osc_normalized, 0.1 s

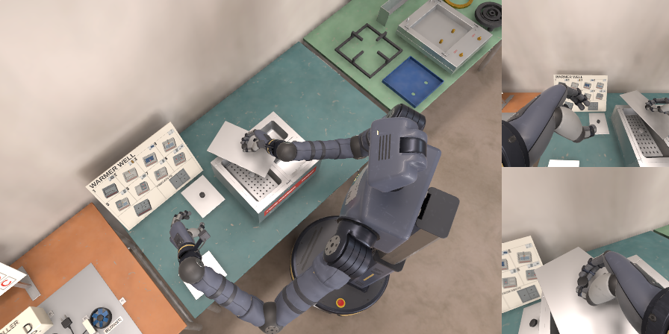R 570 -77 253, 58 39 -71, 56 -83 0, 16, tips 17 32 124, 24 63 125, 6 63 124, -10 43 56, -22 41 51. L 540 311 447, 2 -64 -77, -99 9 -10, 39, tips 15 -20 125, 23 -74 125, 6 -74 126, -10 -40 66, -21 -39 59. Base. Camera 157 508 1737, 22 -32 -92, -89 -46 -5

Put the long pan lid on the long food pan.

[-0.063, 0.067, -0.032, 0.002, -0.004, -0.113, 0.98, 0.000, 0.000, 0.000, 0.000, 0.000, 0.000, 0.000, 0.000, 0.000, 0.000, 0.000, 0.000, 0.000, 0.000, 0.000, 0.000, 0.000, 0.000, 0.000, 0.000, 0.000, 0.18, 0.000, 0.000, 0.000, 0.000, 0.000, 0.000, 0.000, 0.000, 0.000, 0.000, 0.000, 0.000, 0.000, 0.000, 0.000, 0.000, 0.000, 0.000]
